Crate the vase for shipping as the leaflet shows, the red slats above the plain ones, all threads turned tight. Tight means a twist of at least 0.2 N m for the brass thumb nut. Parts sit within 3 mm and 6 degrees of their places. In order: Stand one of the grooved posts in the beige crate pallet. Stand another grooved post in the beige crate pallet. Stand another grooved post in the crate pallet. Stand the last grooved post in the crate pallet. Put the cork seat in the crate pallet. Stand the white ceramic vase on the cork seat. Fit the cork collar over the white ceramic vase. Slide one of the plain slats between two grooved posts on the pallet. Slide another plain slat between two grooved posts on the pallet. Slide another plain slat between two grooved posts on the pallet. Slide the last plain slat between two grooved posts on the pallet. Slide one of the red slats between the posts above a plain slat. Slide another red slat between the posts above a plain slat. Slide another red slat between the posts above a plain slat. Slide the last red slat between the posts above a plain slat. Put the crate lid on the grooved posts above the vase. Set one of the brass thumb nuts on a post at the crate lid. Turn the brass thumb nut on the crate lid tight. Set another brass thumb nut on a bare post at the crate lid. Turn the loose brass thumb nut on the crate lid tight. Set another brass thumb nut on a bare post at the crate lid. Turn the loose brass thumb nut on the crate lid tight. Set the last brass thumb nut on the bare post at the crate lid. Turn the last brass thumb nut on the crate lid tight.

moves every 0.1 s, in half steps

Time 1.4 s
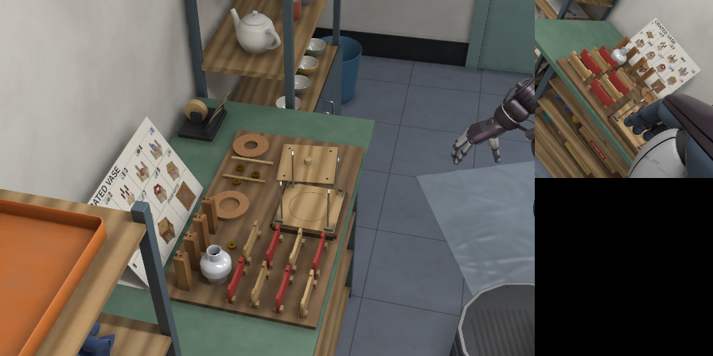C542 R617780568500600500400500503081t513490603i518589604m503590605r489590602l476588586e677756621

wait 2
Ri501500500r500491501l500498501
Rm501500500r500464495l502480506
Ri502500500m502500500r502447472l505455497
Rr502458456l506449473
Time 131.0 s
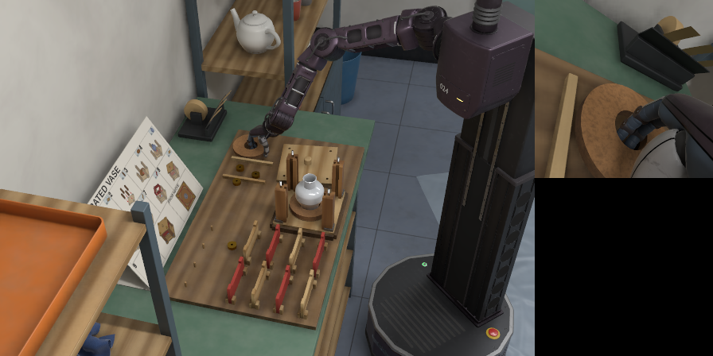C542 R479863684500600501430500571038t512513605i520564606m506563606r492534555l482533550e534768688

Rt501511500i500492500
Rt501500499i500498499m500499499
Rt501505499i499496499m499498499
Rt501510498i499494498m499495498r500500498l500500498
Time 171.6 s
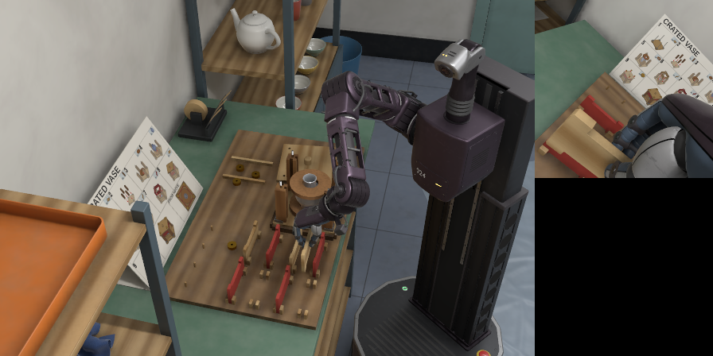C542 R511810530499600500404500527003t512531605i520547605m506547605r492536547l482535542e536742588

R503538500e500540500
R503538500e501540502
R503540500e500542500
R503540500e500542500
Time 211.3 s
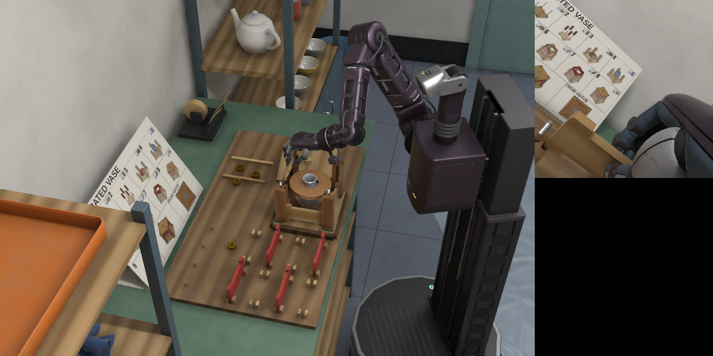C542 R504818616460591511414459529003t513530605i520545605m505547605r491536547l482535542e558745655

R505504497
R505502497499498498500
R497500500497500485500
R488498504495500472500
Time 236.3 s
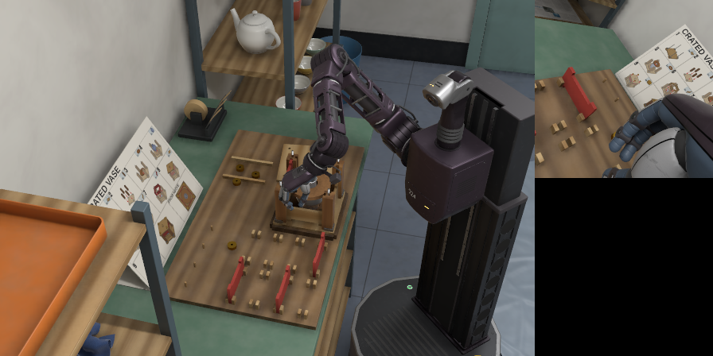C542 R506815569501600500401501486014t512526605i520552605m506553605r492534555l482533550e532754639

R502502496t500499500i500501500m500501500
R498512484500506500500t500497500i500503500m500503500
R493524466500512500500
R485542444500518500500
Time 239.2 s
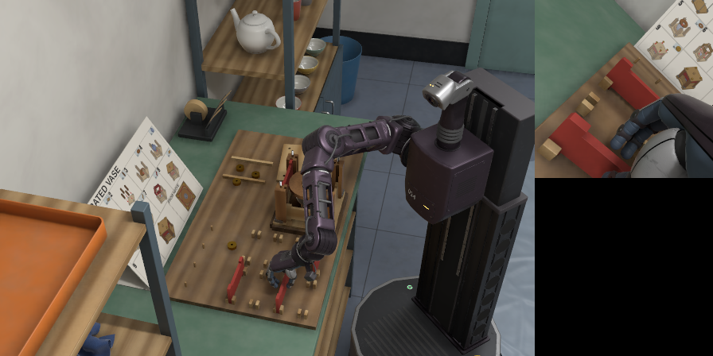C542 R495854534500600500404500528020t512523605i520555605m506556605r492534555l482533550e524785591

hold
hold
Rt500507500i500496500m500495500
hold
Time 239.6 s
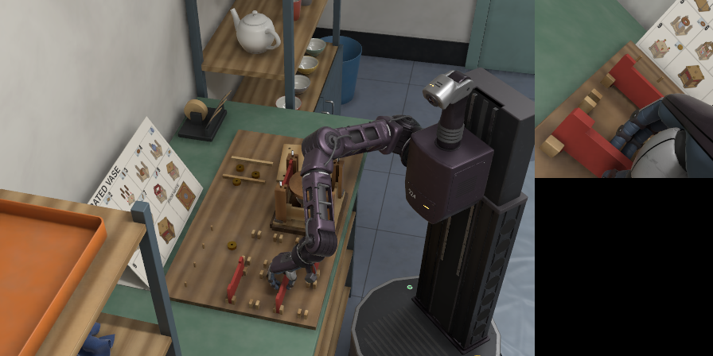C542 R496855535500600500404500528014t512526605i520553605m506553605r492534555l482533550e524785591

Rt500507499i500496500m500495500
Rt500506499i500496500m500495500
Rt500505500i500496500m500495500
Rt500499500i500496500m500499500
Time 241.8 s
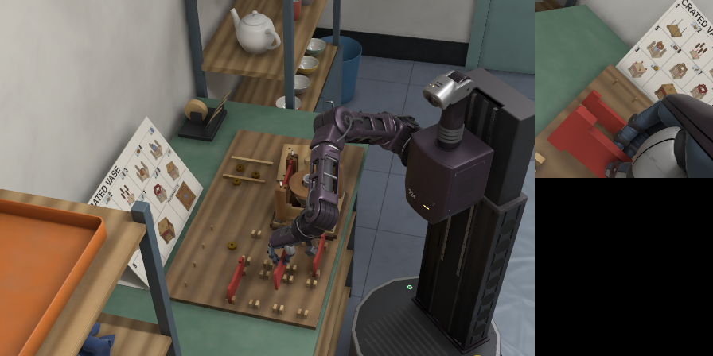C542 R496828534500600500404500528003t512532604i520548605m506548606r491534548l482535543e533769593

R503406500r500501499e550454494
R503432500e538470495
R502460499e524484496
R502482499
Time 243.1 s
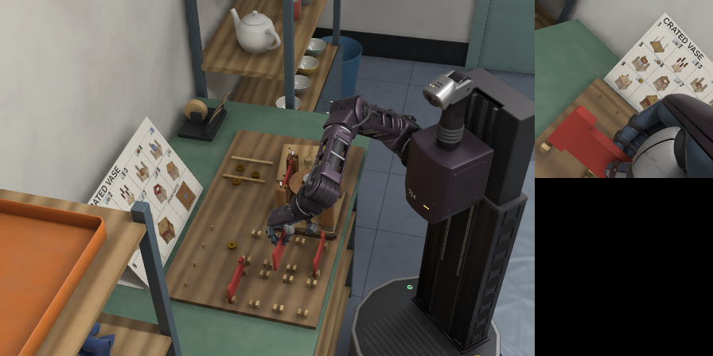C542 R496812534500600500404500528003t512532604i520548605m506548606r492535547l482535543e541761592

B499500499
B491503493
B478508483
B470511477
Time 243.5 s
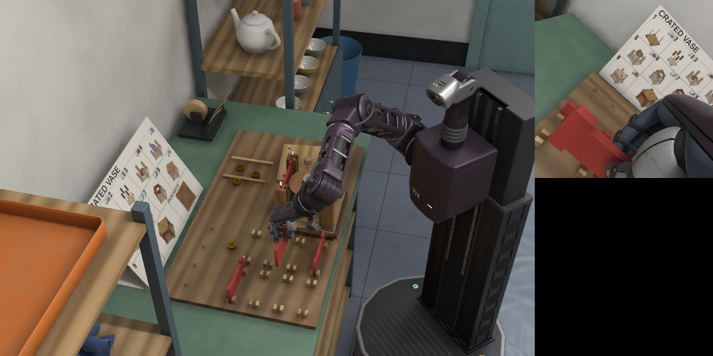C542 R499813540500600500405500531003t512532604i520548605m506548606r492535547l482535543e546761595

R513494501 B472510479
B485506488
B490504491
B482505485
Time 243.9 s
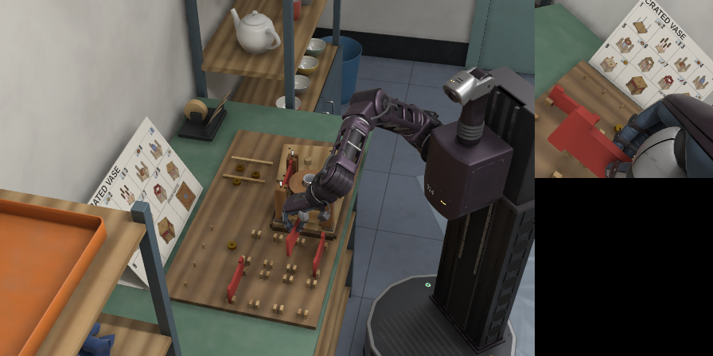C542 R504813546500600500406500535003t512532604i520548605m506548606r492535547l482535543e554761600

B471508478
B470508478
B481505486
B489503491
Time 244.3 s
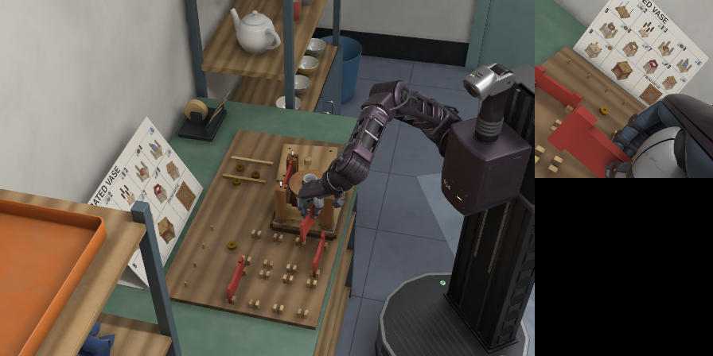C542 R514811555499600500408499540003t512532604i520548605m506548606r492535547l482535543e565761606

B484504487
B473506479
B470507478
B478505484
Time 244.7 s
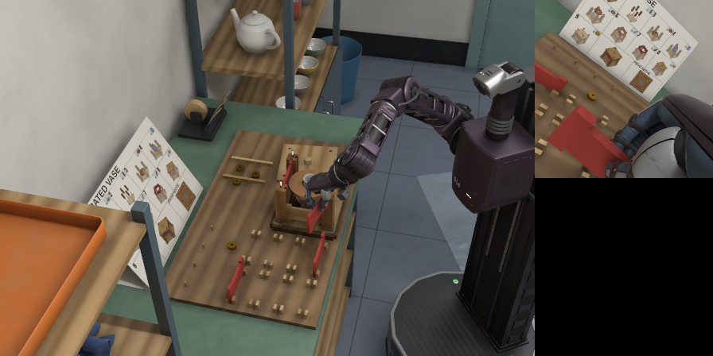C542 R522811565499600500411499545003t512532604i520548605m506548606r492535547l482535543e575761612

B488502491
B486502489
B475504481
B469505476
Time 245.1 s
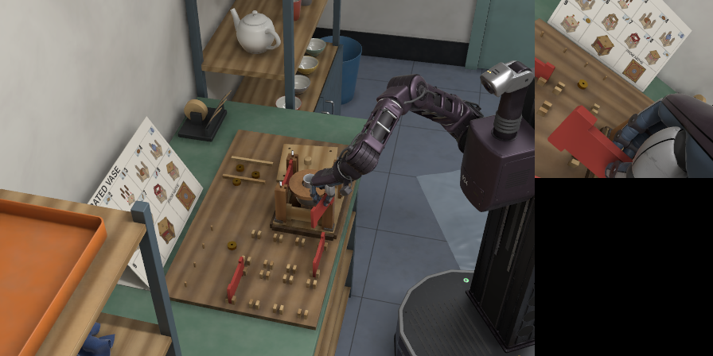C542 R525813572501600501413500549003t512532604i520548605m506548606r492535547l482535543e583762616

B475504482
hold
hold
hold
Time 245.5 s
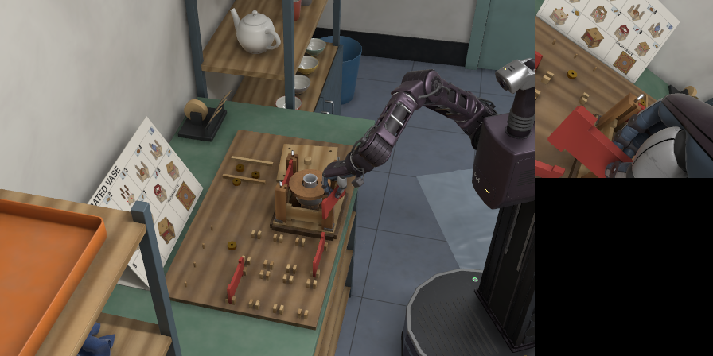C542 R530813575500600500414500551003t512532604i520548605m506548606r492535547l482535543e589762620

hold
hold
hold
hold
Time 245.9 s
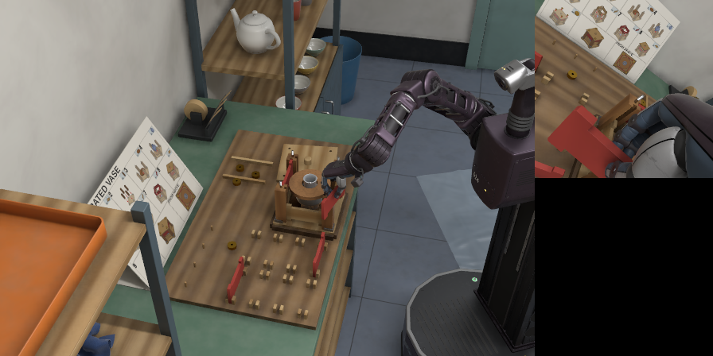C542 R531812575500600500414500551003t512532604i520548605m506548606r492535547l482535543e589761620

Rt500512496m499492496r500501500
hold
hold
R502480506501494502500
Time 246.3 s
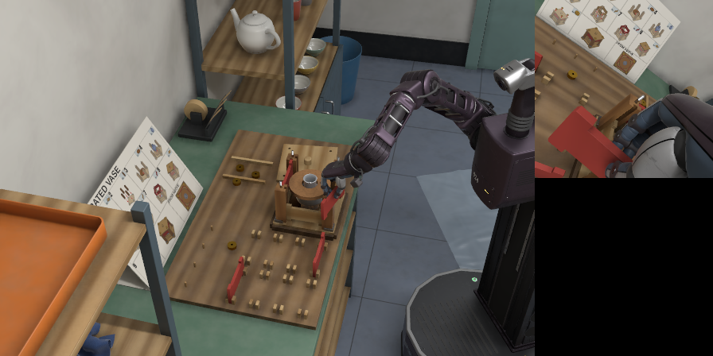C542 R530812575500600500414500551003t512532605i520548605m506548606r492536547l482535543e589761620

R502464516502484503500
R499460537503466508500e499468569
R496468557502448510500e492466611
R492478579503432515500e493470647
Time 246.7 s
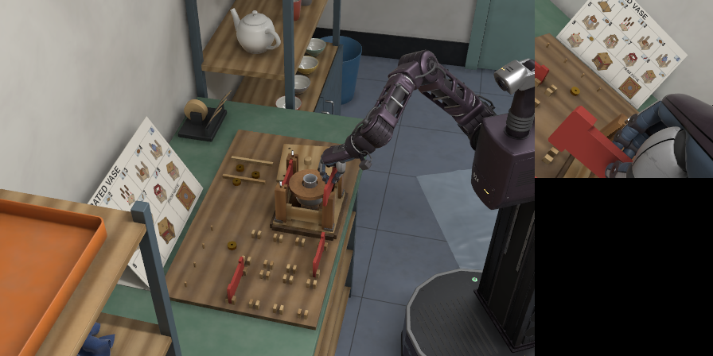C542 R529805584493600502403493524003t512532605i520548605m506548605r492536547l482535543e589756633

R493488588502420516500e487496673
R495496584502422516500e486520671
R495500572499434516500
R496502554498448511500e493544612
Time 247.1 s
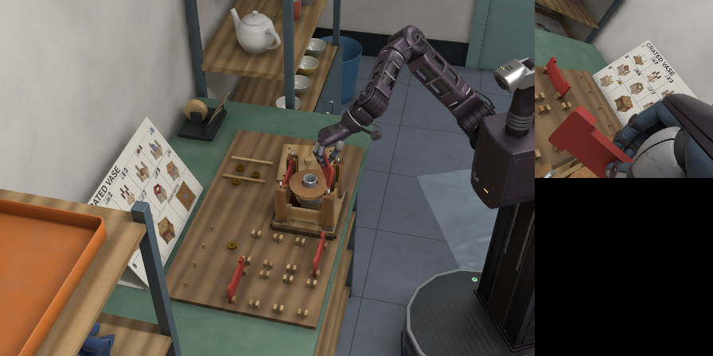C542 R527804601482598496405481473003t512532605i520548605m506548605r492536547l482535543e587758667

R498504538497462507500e490550587
R499504533497468507500
R496504537497466507500
R496504549496454508500
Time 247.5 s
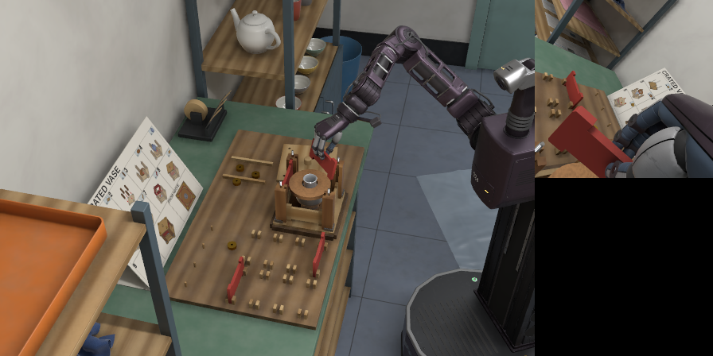C542 R526805608479597489417476450003t512532605i520548605m506548605r492536547l482535543e587767683

R494506565493442507500
R491508575490434510500e503608588
R488510580488430511500e495622569
R486514578487432509500e492610545
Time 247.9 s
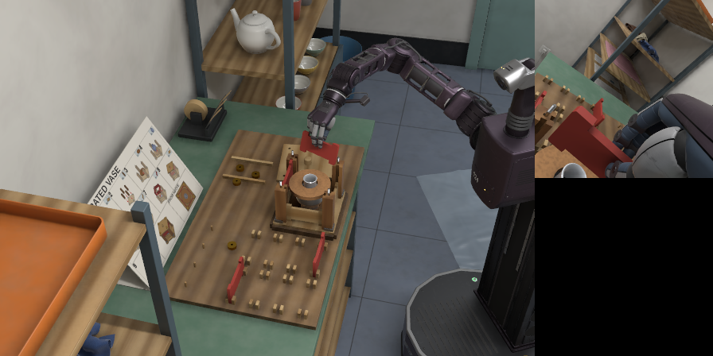C542 R524807624481594473450467420003t512532605i520548605m506548605r492536547l482535543e587787700

R491516570487436506500
R494516551489450505500
R497518531492466503500
R499526513497482500500
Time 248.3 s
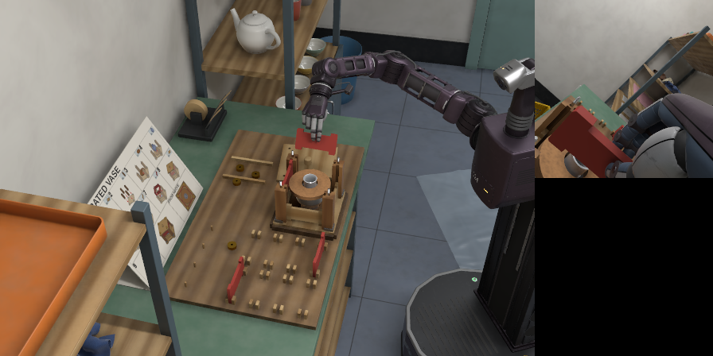C542 R523811633488591461477460411003t512532605i520548605m506548605r492536547l482535543e586799702

R502532503
R502526499
hold
R503502498
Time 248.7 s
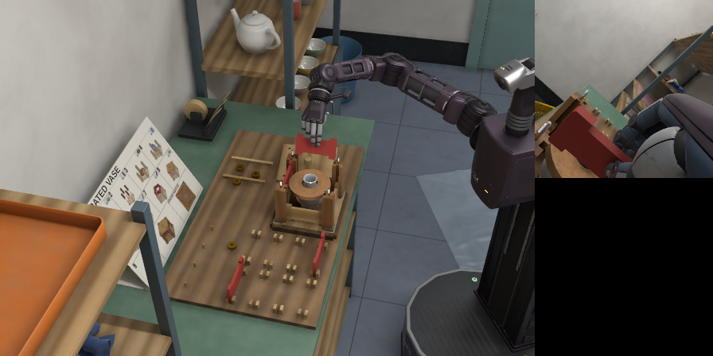C542 R523815634489592461478460411003t512532605i520548605m506548605r492536547l482535543e585801703

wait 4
R502498496
hold
hold
R502498499
hold
hold
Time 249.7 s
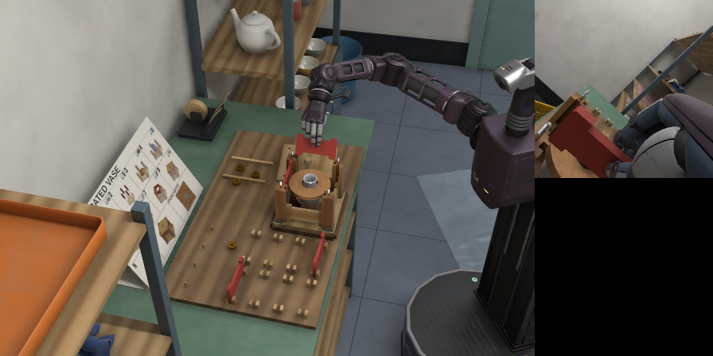C542 R523815633489592461478460411003t512532605i520548605m506548605r492536547l482535543e585801703

R502504496
R499512496
R499514496500498500500
R500510497
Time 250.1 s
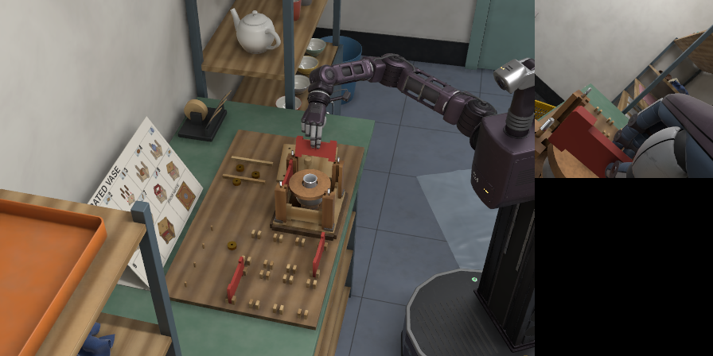C542 R522817633490592461479460411003t512532605i520548605m506548605r492536547l482535543e585802702

R502506499
R503504500
R504502502
R504502502503500500500
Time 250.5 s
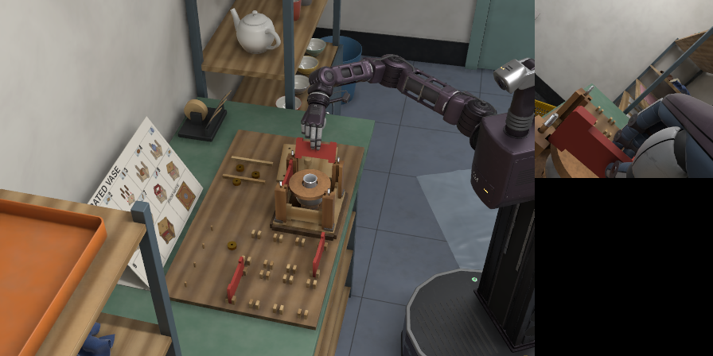C542 R522818633490592461479460411003t512532605i520548605m506548605r492536547l482535543e585803703

R501500494515500497500
R498496487529500492500
R497496478536500492500
R497496478537502494500
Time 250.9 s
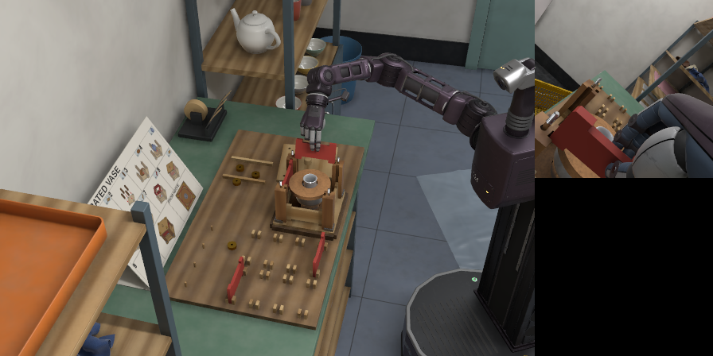C542 R522818632494597477478476406003t512532605i520548605m506548605r492536547l482535543e582798698

R499498481537502496500e482456461
R500500483532502497500e484462463
R504500488520500498500
R505500494
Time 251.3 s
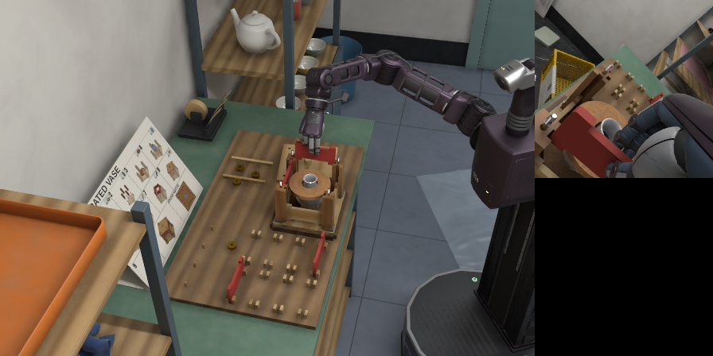C542 R522819629497600498477497403003t512532605i520548605m506548605r492536547l482535543e578791691

R503502498500500497500
R502504499498500497500
R499506498498500497500
R499506498
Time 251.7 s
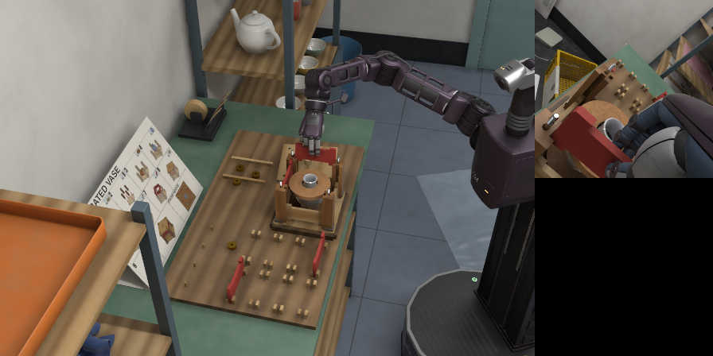C542 R522820629499600497477497403003t512532605i520548605m506548605r492536547l482535543e578792690

R500504497500500497500
hold
R502500499500500500500
hold
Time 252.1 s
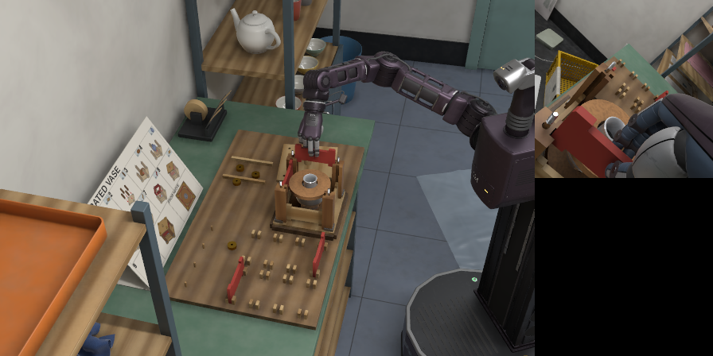C542 R521820629500600497476497403003t512532605i520548605m506548605r492536547l482535543e577792690

hold
R503514498
R503530498
R503542500
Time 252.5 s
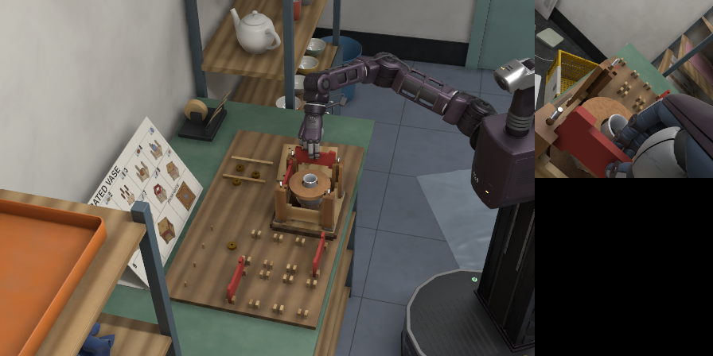C542 R521824629500600497477497403003t512532605i520548605m506548605r492536547l482535543e577794690

R503544500499500498500
R502538499
R503528498t499509497i500497499m499494497
R503512498t500503499i500499500m500498499
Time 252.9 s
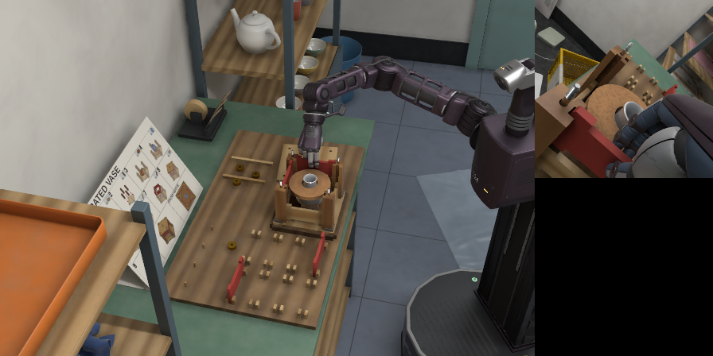C542 R521832629501600497477497403004t512532605i520548605m505548605r492536547l482535543e577798692

R504504499502500499500t500499500i500501500m500501500
Rt500497500i500503500m500503500
R502498499t500496500i500505500m500504500
hold
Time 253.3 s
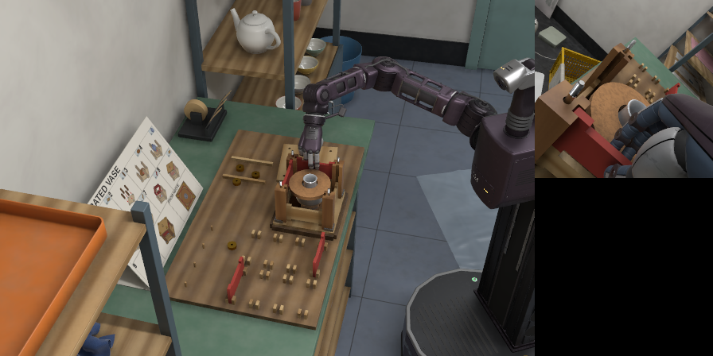C542 R522832629501600497477498403010t512529605i520551605m505551606r492536547l482535543e577798692

Rt500497500i500501500m500502500r500500502l500499503
Rr500499503
Rt501499500r500498506l500499505
hold
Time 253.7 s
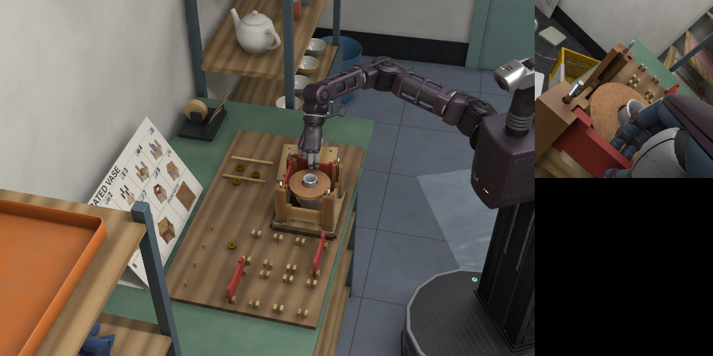C542 R521832629501600497477498403014t512526605i520553605m505553606r492534551l482534546e577798692

Rr500500503
Rr500500502l500500501
Rr500500502l500500501
hold
R502488499
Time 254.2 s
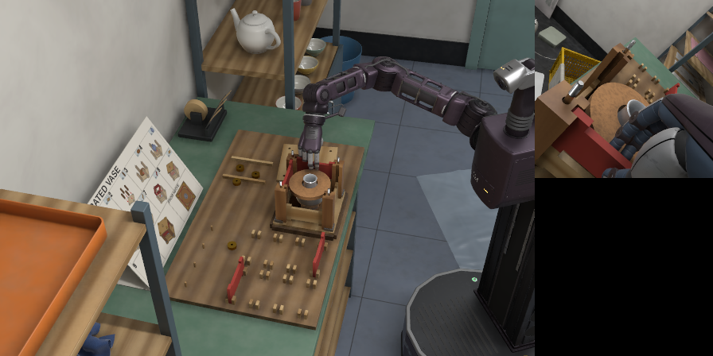C542 R522832629501600497477498403014t513526605i520553605m505553606r492534555l482534549e577798692

R502468499l501499501
R503446498501500502500e501472492
R503428498504500502500e502462486
R503428498e501464484
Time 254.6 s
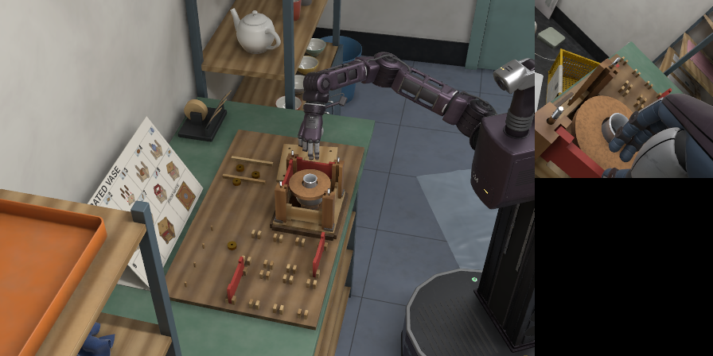C542 R521821629500600499476499403014t513526605i520553605m505553606r492534555l482533550e577793690

R503444498504500502500
R503466498
R502484499
hold
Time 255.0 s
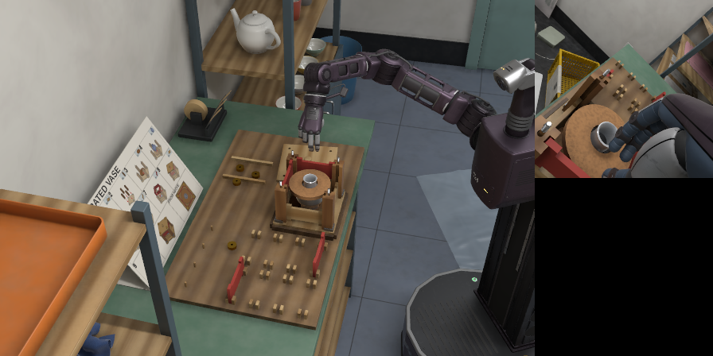C542 R522815629500600500477500403014t513526605i520553605m505553606r492534555l482533550e577789688

hold
hold
R502490486500506500500t500497500i500503500m500503500
R502484472500516500500
R502486450500532500500
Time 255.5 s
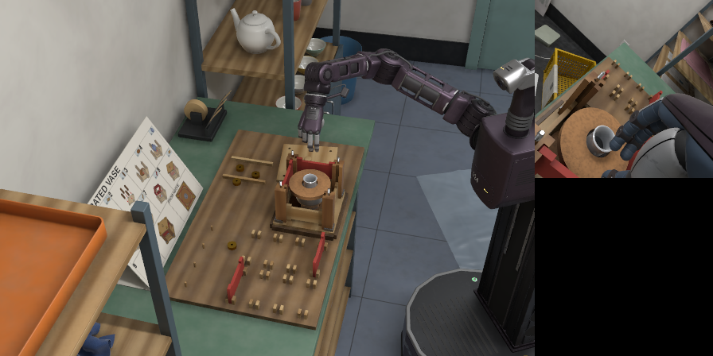C542 R521813627500600500472500404018t513524605i520555605m505555606r492534555l482533550e577788687

R501494431500548500500
R501500411500564500500e499460467
R502508398500572503500e498448448
R503510403500566503500e497448436
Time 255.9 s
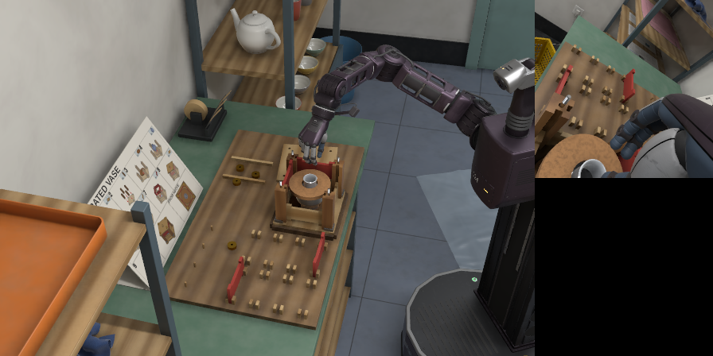C542 R521813610500600501435501424020t513523605i520555605m505556606r492534555l482533550e576780679

R502510416498556501500
R502506440498542501500
R502506454498532501500
R502506457498532501500
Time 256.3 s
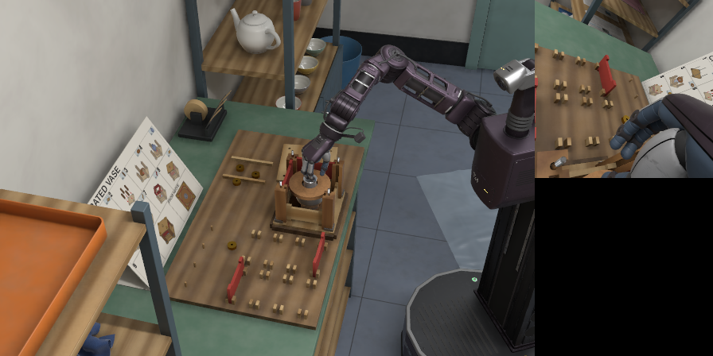C542 R521815597500600500414500449020t513523605i520555605m505556606r492534555l482533550e575773667

R503508449501536502500
R502514430501548502500
R503520410500560500500e504484373
R501534397500570500500e507502346
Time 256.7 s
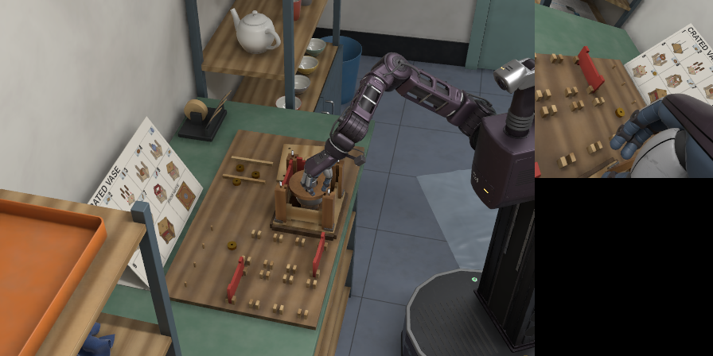C542 R521818583500600500402500480020t513523605i520555605m505556606r492534555l482533550e575770648

R500546392500574500500e511530331
R502560408500562503500e508556358
R503572434500546503500e497576402
R503586469500524500500e481582455
